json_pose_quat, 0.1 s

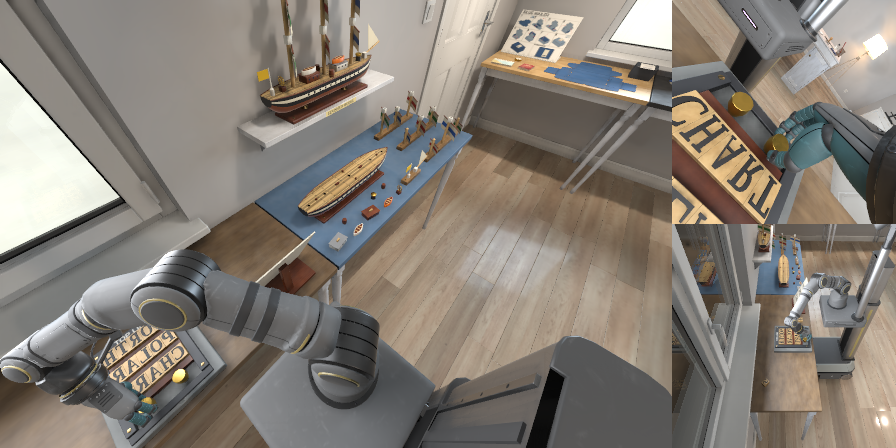R 327 324 48, 1 1 -100, -99 -11 -1, 20, tips 13 24 104, 20 57 105, 4 56 105. Base. Head -48 50. Camera -9 101 697, 43 -49 -76, -75 -67 0
{"arm": {"position": [0.327, 0.324, 0.048], "rotation": [0.005, -0.746, 0.666, 0.000], "gripper": 0.020, "thumb": [0.013, 0.024, 0.104], "index": [0.020, 0.057, 0.105], "middle": [0.004, 0.056, 0.105]}, "base": [0.000, 0.000, 0.000], "head": [-0.843, 0.865]}

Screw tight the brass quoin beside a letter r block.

{"arm": {"position": [0.327, 0.325, 0.048], "rotation": [0.001, -0.496, 0.868, 0.002], "gripper": 0.005, "thumb": [0.014, 0.039, 0.100], "index": [0.019, 0.049, 0.103], "middle": [0.004, 0.046, 0.102]}, "head": [-0.842, 0.864]}
